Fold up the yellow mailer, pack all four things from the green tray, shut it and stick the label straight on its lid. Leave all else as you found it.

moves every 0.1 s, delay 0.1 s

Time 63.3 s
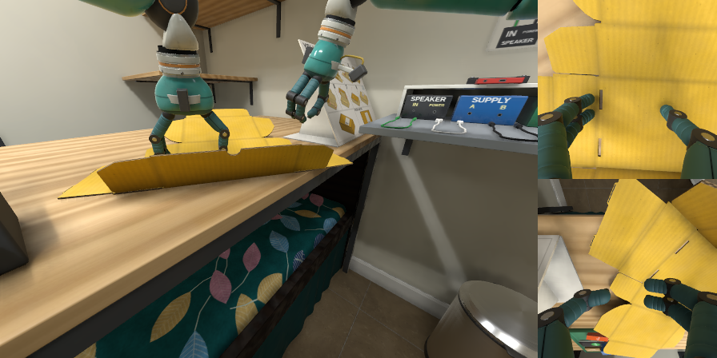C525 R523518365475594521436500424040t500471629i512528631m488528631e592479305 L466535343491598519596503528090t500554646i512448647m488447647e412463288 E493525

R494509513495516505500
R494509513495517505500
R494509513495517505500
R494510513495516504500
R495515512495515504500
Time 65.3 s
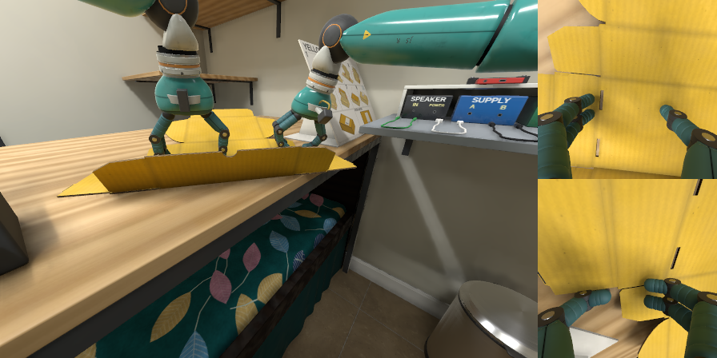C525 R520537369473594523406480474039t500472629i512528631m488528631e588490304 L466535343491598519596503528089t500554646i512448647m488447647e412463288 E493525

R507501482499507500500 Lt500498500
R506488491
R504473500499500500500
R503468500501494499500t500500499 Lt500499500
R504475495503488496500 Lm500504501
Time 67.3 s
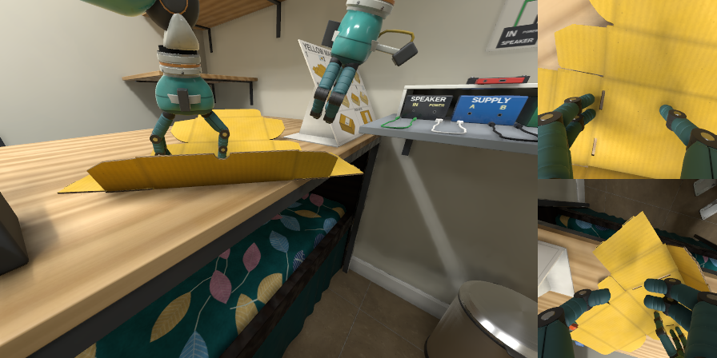C525 R530514343481594528461519410040t500471630i512528631m488528631e607476297 L466535343491598519596504528089t500554646i512448647m488448647e412463288 E493525

R503495489503485495500
R502497493502491497500
Lm500501500
Lt500501500
Lt500502499
Rm500501500
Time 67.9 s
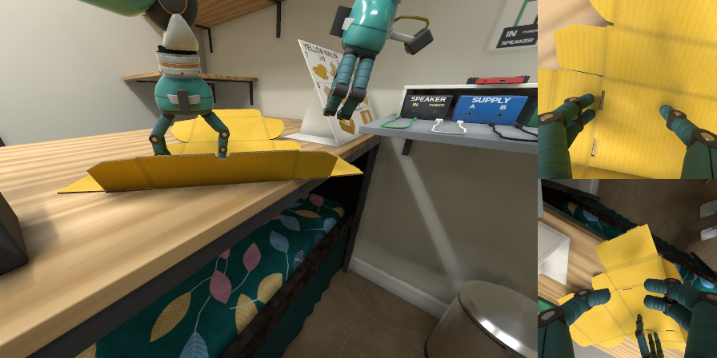C525 R531512339482594529479525405040t500471630i512528631m488528631e610473296 L466535343491598520596503528089t500554646i512448647m488448647e412463288 E493525

Rt500491505i500510506m500510506
Rt500468510i500534512m500534512
Rt500445504i500559505m500559505
Rt500440492i500561492m500561492 Lm500500501
Rt500457486i500540488m500540488 Lt500501501
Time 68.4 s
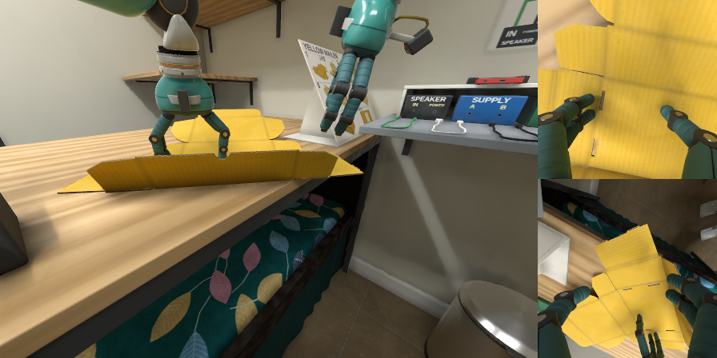C525 R531512339482594528479525405125t500430640i512572642m488572642e610473296 L466535343491598519596503528089t500554645i512448647m488448646e412463288 E493525

Ri500520489m500520489
Rt500492494
L499506500
R500504501
R499519502499499500500 L499506497500504501500
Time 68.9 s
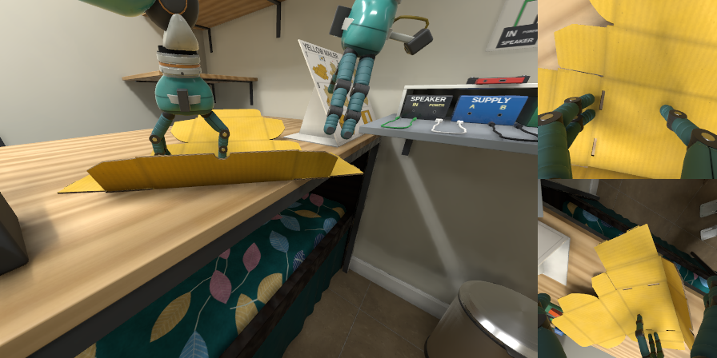C525 R531512340482594529479525405126t500398626i512602629m488602629e609473296 L466535343491598519596503528089t500554646i512448647m488448647e412463288 E493525

R498533504 L499505494501508501500m500499500
R498531511500499500500 L499505492501509501500
R497519518 L498506492501508502500e494497497
R494504525 L499511493500506502500t500499500
R489492531e481495512 L499516494m500497500
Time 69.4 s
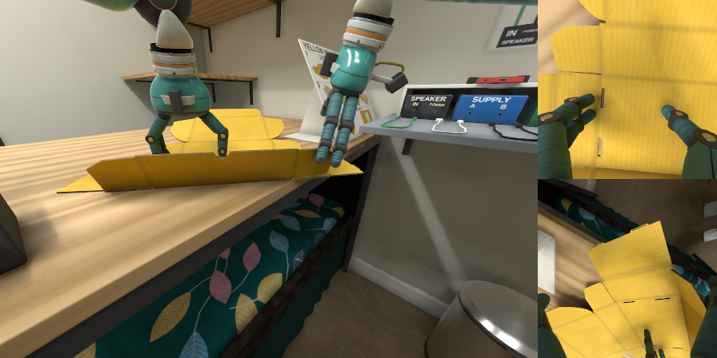C525 R530524345481594527481523405126t500398626i512602629m488604627e608480297 L466535341492597524599504516091t500557645i512448647m488448647e409461287 E493525

R479490530 L499516494498501502500t500498500
R469494524500500500500m500498502
R462501513m500496503 Lt500498501
R458507504
R462512495m500491507 L499518495m500501500
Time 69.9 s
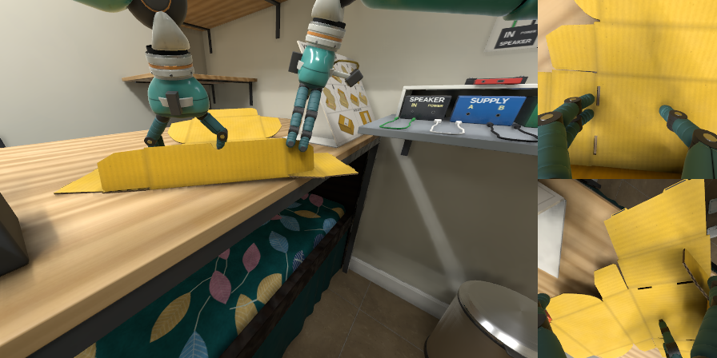C525 R517522356481595525485522404126t500398625i512602629m488608623e593479305 L465535341494596526598502517087t500550645i512448647m488446647e408461286 E493525

R468516489m500490508 Lt500506501
R480516488m500490507 Lt500507501
R489513490 Lt500508501m500501500
R496491505m500494504 Lt500508501
R501470519502503500500m500497502 Lt500509500
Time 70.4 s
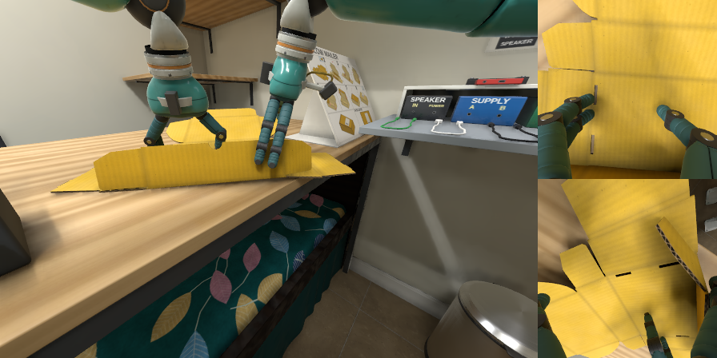C525 R506526349480595525484522404126t500398625i512603628m488599631e586483307 L465535341494596526598501517085t500549645i512448647m488446646e407461286 E493525

R511468520498501504500m500498501 Lt500510500
R523481513492498507500m500497502 Lt500510500
R530497505488496509500m500501500 Lt500505500
R531505498487495511500m500504497
R531509496487494511500m500504497
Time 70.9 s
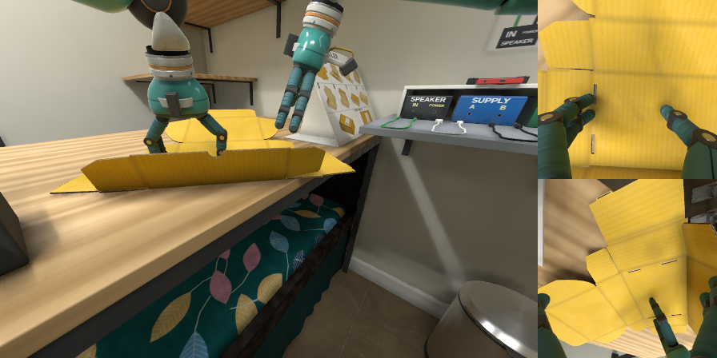C525 R515516353469594511487508401126t500398625i512603628m488599631e591479305 L466535340494597525599502517090t500554645i512448647m488447646e408461286 E493525

R531510496488493511500
R528511497487494511500
R523512498486495511500
R513515500487497511500 Lm500500501
R502518502487500511500
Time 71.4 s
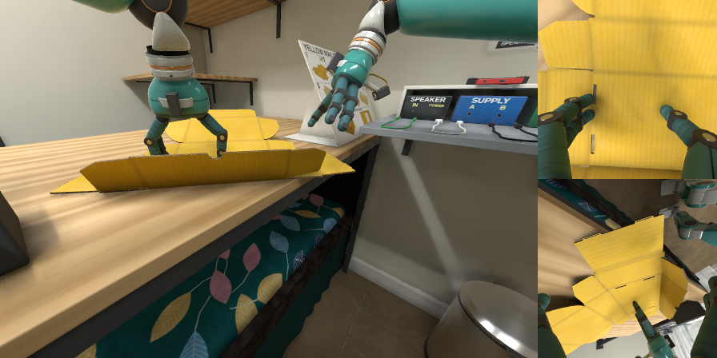C525 R529521351449585484499481402126t500398625i512603629m488601629e601485300 L466535341494597525599502517089t500554645i512448647m488447646e408461286 E493525

R491519503487502511500
R484518502489503509500
R479510499494502505500 Lm500499501
R477501497
R480491492502500500500 Lt500505501
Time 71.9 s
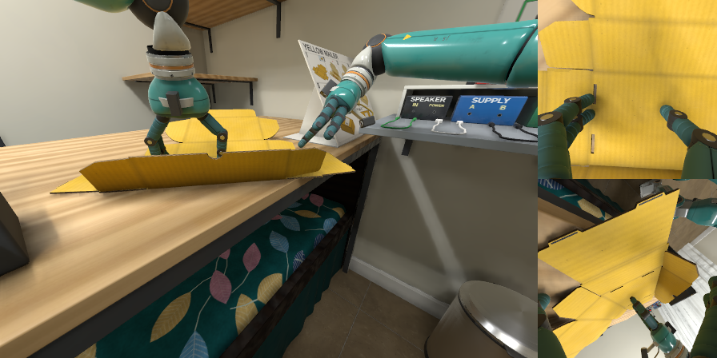C525 R522528350436572472501464407126t500398625i512603629m488601629e594493301 L466535340493597525599503517089t500554645i512448647m488447647e408461286 E493525

R484484488505499498500
R477481485507498496500
R466483484507496494500
R459493486504494492500
R458505490500493491500t500502501
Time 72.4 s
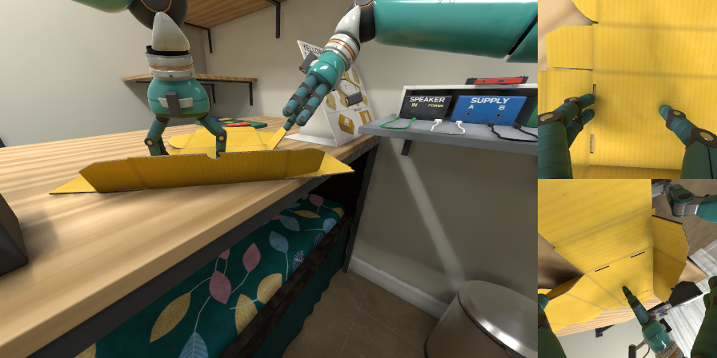C525 R510520344443580481498475403126t500397625i512603629m488601629e595489302 L466535341494597525599502517089t500553646i512448647m488447647e408461286 E493525

R465510499499495492500 Lm500500499
R473516503497497494500 Lt500506499
R481519505496498497500
R490516506497499499500 Lm500499500
R504498502499501503500 Lt500505500
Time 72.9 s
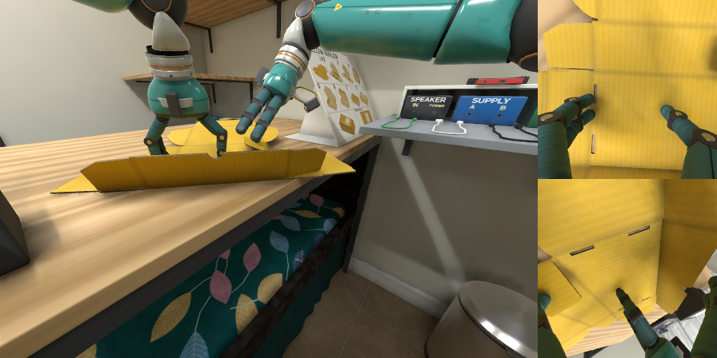C525 R495526343453585475501472404126t500399626i512603629m488601629e577488308 L466535341494597525599502517090t500555646i512448647m488448646e408461286 E493525

R516480497501502507500
R525477496501503509500t500499500 Lt500504500m500498501
R529483499500503509500
R532494504498502509500
R532502508497502508500
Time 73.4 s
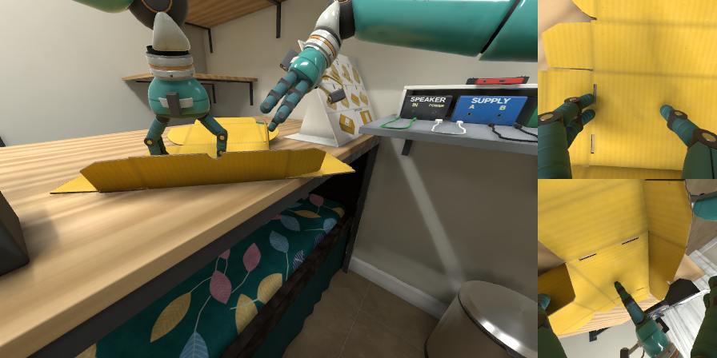C525 R505518342441578478501473404126t500398626i512603629m488601629e589489304 L466535341493597525599502517089t500554645i512448647m488447647e408461286 E493525

R521504506498502505500
R507502503
hold
hold
hold
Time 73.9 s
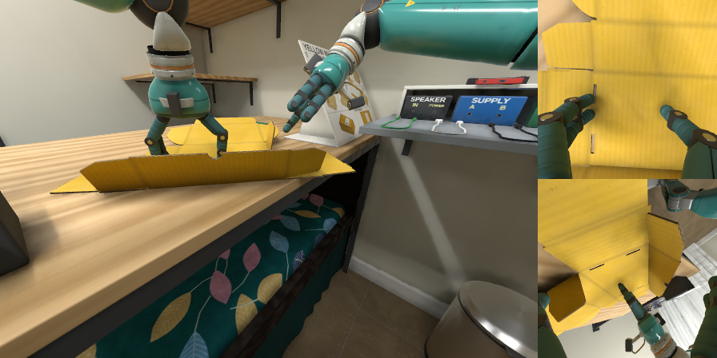C525 R512519344436573477501471404126t500398626i512603629m488601629e596491301 L466535340493597525599503517089t500554645i512448647m488447647e409461286 E493525

hold
R506499500505501495500
R511496499509503490500 Lt500505501
R514495498511504489500
R514496498511504488500
R513496499511504488500
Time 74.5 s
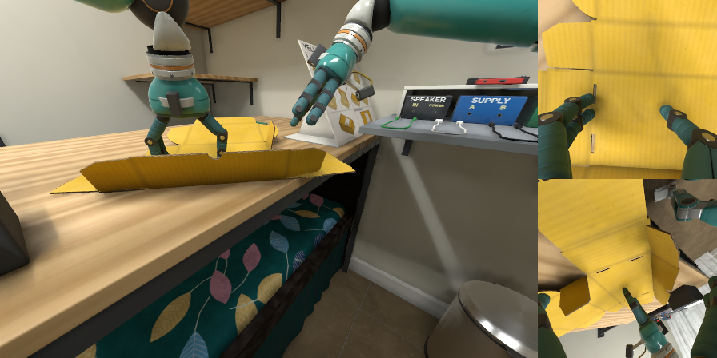C525 R517518343445582488494482402126t500398626i512603629m488601629e601487299 L466535341493597525599502517089t500554646i512448647m488447647e408461286 E493525

R513496499511503488500
R514496499511504488500
R514496498511504488500
R513497498511503489500
R511499499511503489500 Lt500506500
